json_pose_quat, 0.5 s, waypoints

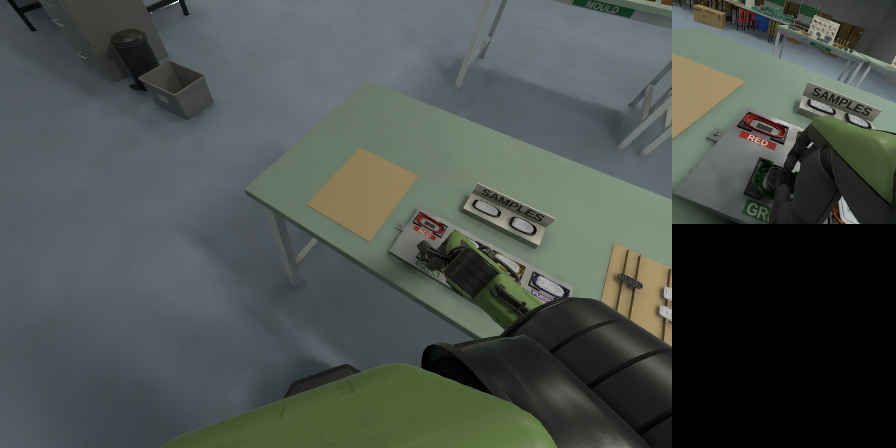R 349 -345 19, 21 15 -97, 55 -83 -1, 10, tips 16 29 107, 18 63 108, 7 45 64, -10 42 58. Base. Camera 117 -21 660, 52 -16 -84, -29 -96 0
{"arm": {"position": [0.349, -0.345, 0.019], "rotation": [0.041, -0.949, -0.287, -0.121], "gripper": 0.010, "thumb": [0.016, 0.029, 0.107], "index": [0.018, 0.063, 0.108], "middle": [0.007, 0.045, 0.064], "ring": [-0.010, 0.042, 0.058]}, "base": [0.000, 0.000, 0.000]}

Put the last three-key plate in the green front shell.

{"arm": {"position": [0.349, -0.345, 0.016], "rotation": [0.044, -0.950, -0.283, -0.124], "gripper": 0.000, "thumb": [0.016, 0.031, 0.105], "index": [0.019, 0.058, 0.107], "ring": [-0.010, 0.041, 0.058]}}
